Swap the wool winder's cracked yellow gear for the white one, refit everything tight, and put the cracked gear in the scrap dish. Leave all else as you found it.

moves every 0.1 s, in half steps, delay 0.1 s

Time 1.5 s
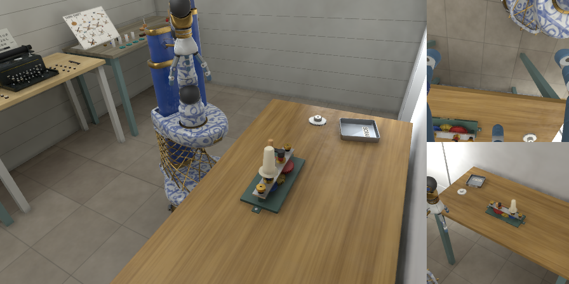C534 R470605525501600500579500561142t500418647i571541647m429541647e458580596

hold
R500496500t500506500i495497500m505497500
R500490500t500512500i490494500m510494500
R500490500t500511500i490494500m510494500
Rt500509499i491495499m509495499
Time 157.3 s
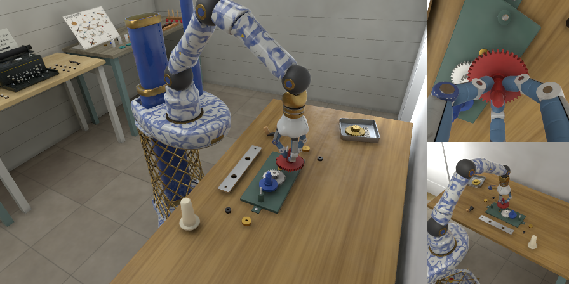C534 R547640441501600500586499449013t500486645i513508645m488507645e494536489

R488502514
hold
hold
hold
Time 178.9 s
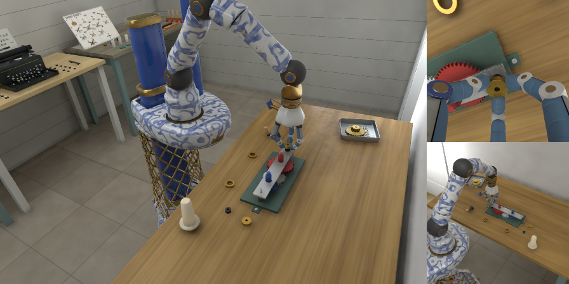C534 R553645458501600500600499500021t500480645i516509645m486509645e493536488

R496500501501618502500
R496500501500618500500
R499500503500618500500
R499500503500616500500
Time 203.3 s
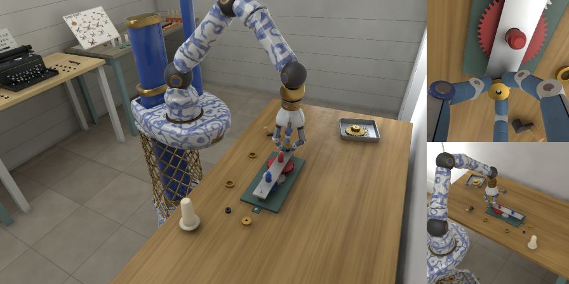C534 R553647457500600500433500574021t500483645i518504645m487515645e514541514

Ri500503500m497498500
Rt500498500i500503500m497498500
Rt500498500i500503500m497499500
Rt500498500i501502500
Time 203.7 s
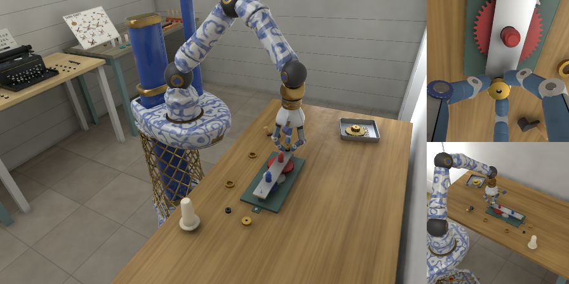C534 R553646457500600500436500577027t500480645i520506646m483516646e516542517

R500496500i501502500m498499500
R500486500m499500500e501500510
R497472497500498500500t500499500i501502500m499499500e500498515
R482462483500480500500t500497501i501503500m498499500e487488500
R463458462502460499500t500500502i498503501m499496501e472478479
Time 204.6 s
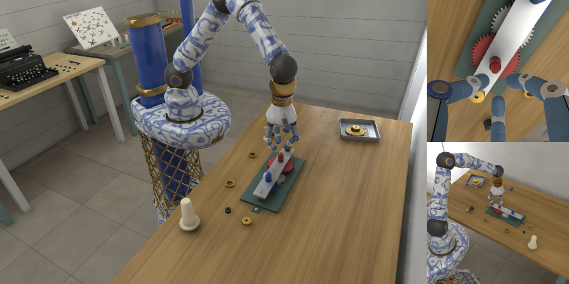C534 R542637446500600500410500544021t500481645i515508645m484510645e509538510

R424518426500418500500t500495502i506504503m494503503
R424520426500418500500t500495502
R424524426500420500500
R426526427500420500500
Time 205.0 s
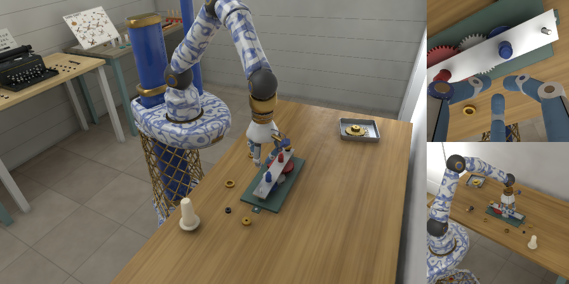C534 R523642427500600500403501478024t500480646i517510646m483510646e502539492

R426528427500420500500
R428532431500422500500
R431534434499428498500
R439534440499436498500
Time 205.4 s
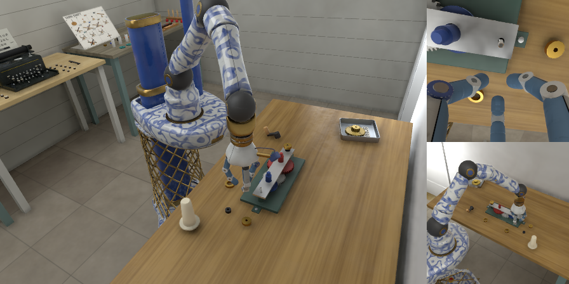C534 R510647413500600501426500432027t500479647i518511646m481511646e496543481

R457530457498452501500
R475522474498472501500
R488510489500486500500
R495502497500496500500
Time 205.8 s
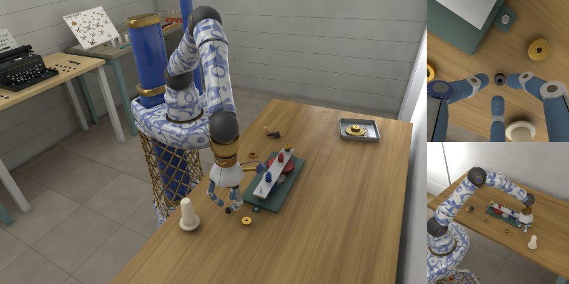C534 R500654403500600500455500411027t500479647i518511646m481511646e491548471

R501500502
hold
hold
hold
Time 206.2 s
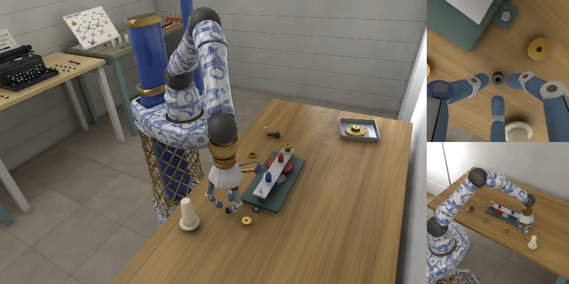C534 R500654403500600500457500410027t500479647i518511646m481511646e491548470

R500508500
R500516500
R502520499
R502520499t500503500i498499500m502499500
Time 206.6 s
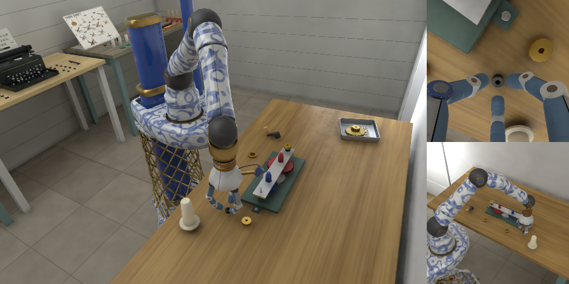C534 R500656403500600500457500410027t500479647i518511646m481511646e491549470

R500516500t500502499
R498510501t500504498i495497498m505497498
R500504500t500504500i497498500m503498500
Ri497498501m503498501
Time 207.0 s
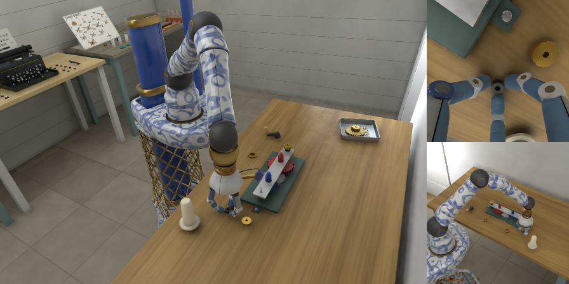C534 R500659403500600500457500410019t500482645i515509645m485509645e492550469

R500500500t500502501m502499501
Ri499499499m502499499
Rt500503498i495497497m505497497
hold
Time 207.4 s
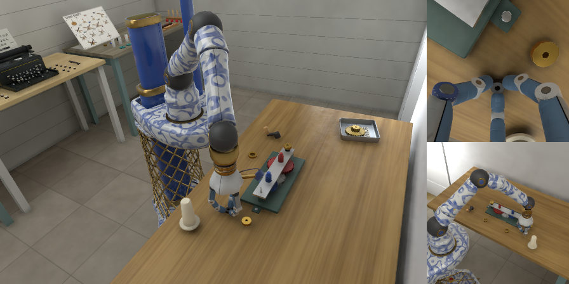C534 R500659403500600500457500410015t500484646i513508646m486508646e492550469

R500496500t500504498
R502488499500496500500t500504499
R509480501500480500500
R516474505500460500500
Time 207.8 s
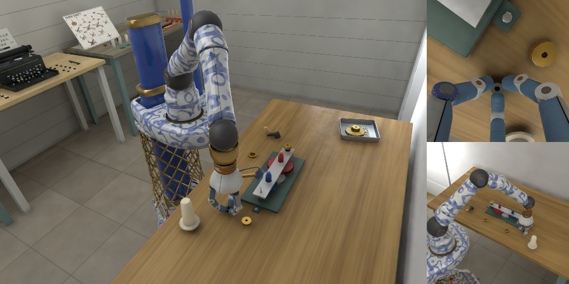C534 R500658403500600500459500409014t500485646i512507646m487507646e492550469

R526466509500436500500
R534462508500418500500
R537462509500412500500
R537464509502410499500
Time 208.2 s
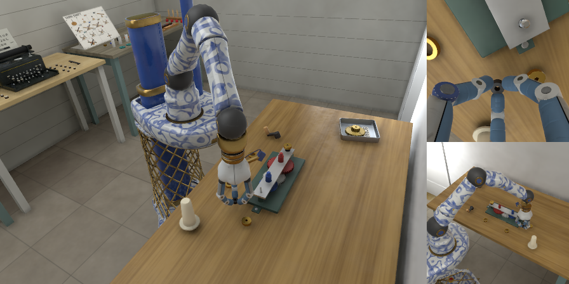C534 R506651405500600500509500400014t500485646i512507646m487507646e489546471

R538466509502412499500
R538468509502410499500
R539470511499410498500
R537470511499410498500
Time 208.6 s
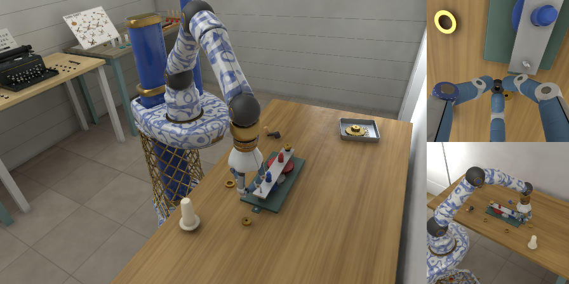C534 R514644407500600500569500427014t500485646i512507646m487507646e487544473

R537474509502412499500
R537482509502414499500
R530496507500430500500
R518506505500454500500
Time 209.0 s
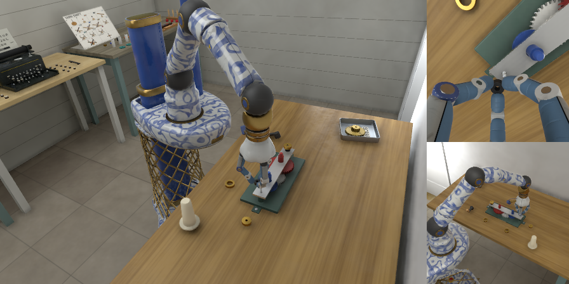C534 R522639409500600500599500483014t500485646i512507646m487507646e485543473

R509506503500478500500
R503502501
hold
R500500500500500500500
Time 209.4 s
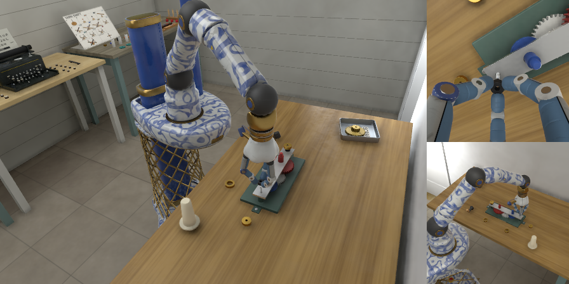C534 R524640410500600500600500498014t500485646i512507646m487507646e485543472

hold
R502510499
R502522499
R502524499
R500518500e510506497
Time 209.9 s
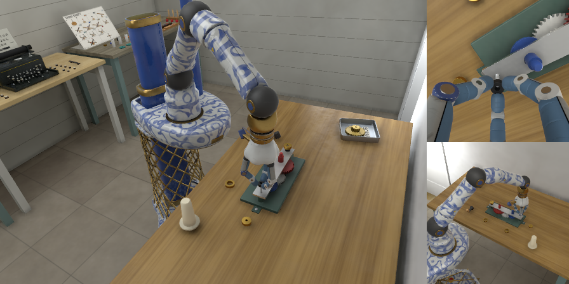C534 R524642410500600500600500498014t500485646i512507646m487507646e486544472

R500518500
R500520500i498498499m503498499
R500516500t500501500i499499500m501499500
R500510500t500499500i501500500m499500500
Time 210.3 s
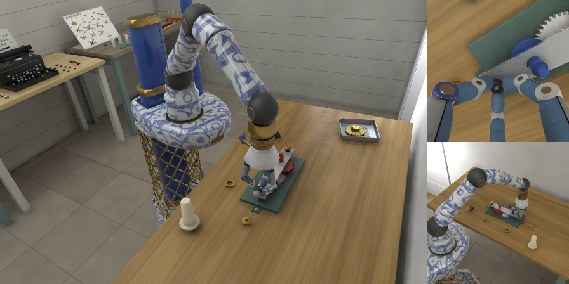C534 R524647409500600500600500498014t500485646i512507646m487507646e487546471

Rt500499500i501501500m499501500
Rt500498500i502501500m498501500
Rt500497500i502502500m498501500
Rt500496500i503502500m498501500
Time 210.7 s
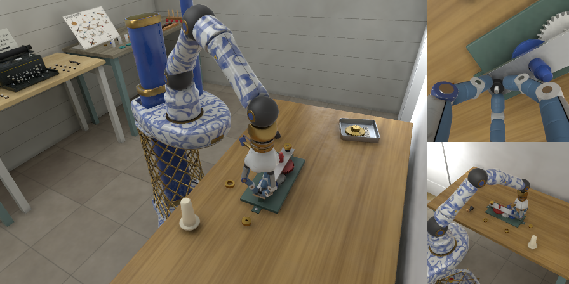C534 R524648410500600500600500498017t500483646i514508646m485508646e488546470

Rt500498500
R500496500t500498500m499501500
R500482500i502501500m498501500
R497468499500496500500t500497500i503501500m497502500
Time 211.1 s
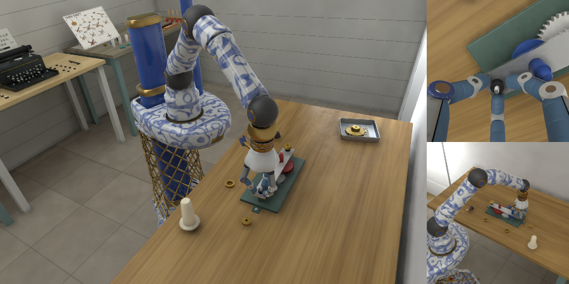C534 R524648409500600500600500498023t500480646i517510646m483509646e487546470

R490462488500474500500t500495500i505503500m495503500
R482468476500450500500
R476490466500430500500t500497500
R472514458500416500500
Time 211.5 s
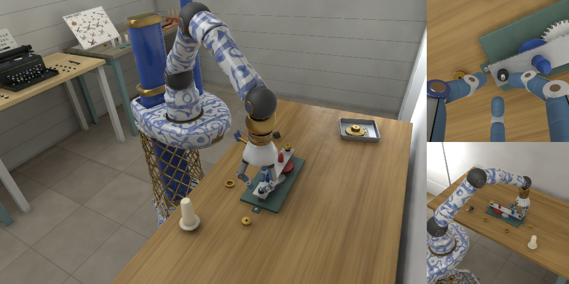C534 R522641407500600500599500517033t500475646i521512646m479512646e484544471

R472530457500410500500
R470538457500410500500
R470542459499414498500
R473544460499420498500
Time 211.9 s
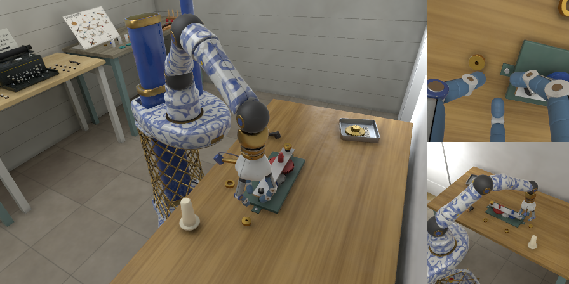C534 R516646398500600500568500573035t500474646i522513646m478512646e479551462

R480536471500440500500
R488524483500464500500
R494512494498482501500
hold
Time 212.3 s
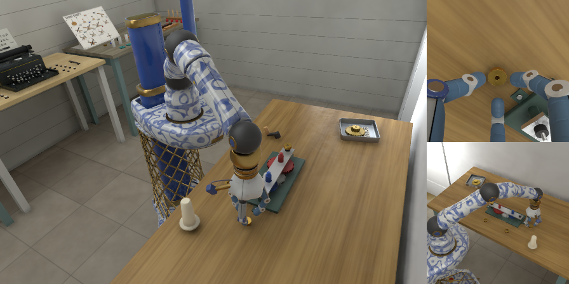C534 R512654391500600501530499596035t500474646i522513646m478512646e475558455

hold
hold
hold
R500508500
R500516500
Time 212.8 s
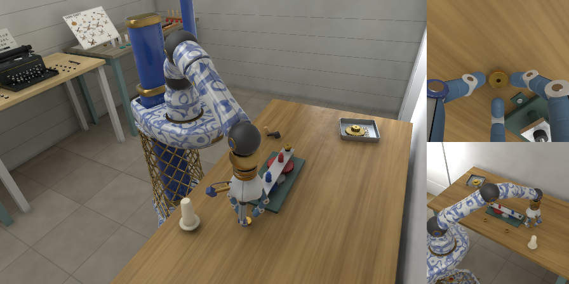C534 R512654391500600500527500596035t500474646i522513646m478512646e475558456

R501522502
R501520502t500502500i499499500m502499500
R500516500
R500510500t500505498i494496498m506497498
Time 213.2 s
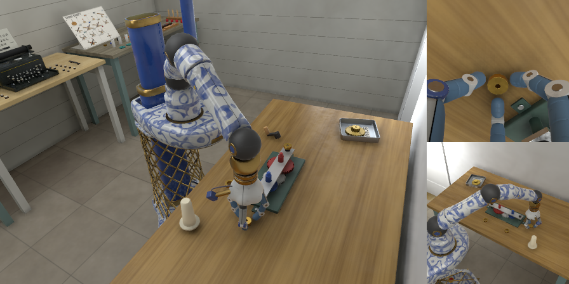C534 R512659391500600500527500596034t500475646i522513646m479512646e475560454

R500504500t500504500i497498500m503499500
Rt500503501i498499501m503499501
Rt500502501i498499501m501499501
R500502500t500500499i499499499m501499499
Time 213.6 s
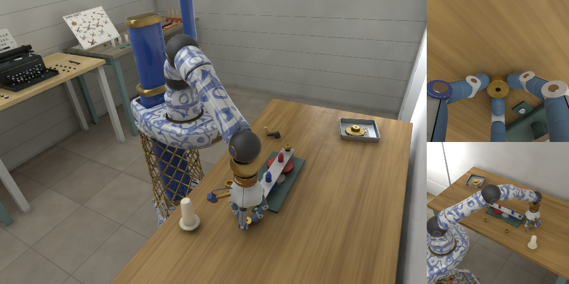C534 R512659391500600500527500596026t500479647i519511646m482511646e475560454

Rt500503498i495497497m505497497
Rt500507496i491495495m509495495
Rt500507497i492496496m508495496
Ri492496497
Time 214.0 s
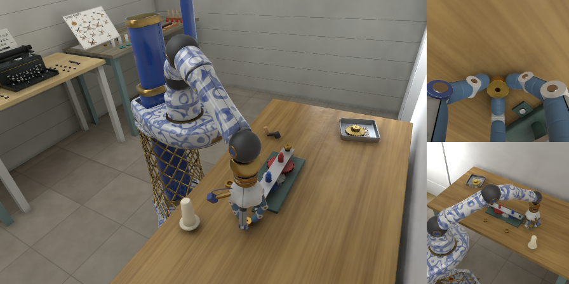C534 R512660391500600500527500596023t500480645i517510645m484510645e475561454

R500494500t500506498m508495497
R501488502500498500500
R504474507500490500500
R509462514500476500500
